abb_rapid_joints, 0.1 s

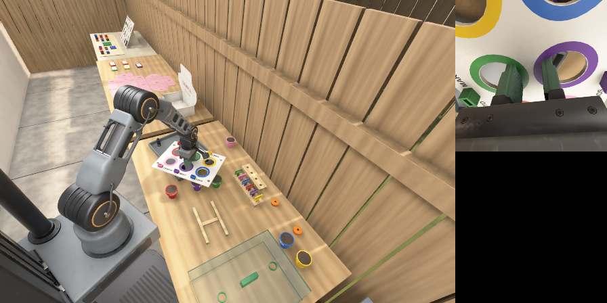R joints -10 43 100 0 37 85, 525 79 907, 0 0 -100, -97 -26 0, 27. Torso joints 577. Base. Camera -15 -493 1691, 62 41 -67, 59 -80 6
MoveAbsJ [-9.8,43.5,99.7,-0.5,36.8,85.2], vmax, fine, tool0;
g_MoveTo 26.5;
Set_torso [576.7];
Set_base [0.0,0.0,0.0];

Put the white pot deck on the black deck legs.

MoveAbsJ [-14.5,48.9,89.6,0.2,41.2,98.4], vmax, fine, tool0;
g_MoveTo 0.0;
Set_base [-0.2,0.0,0.0];
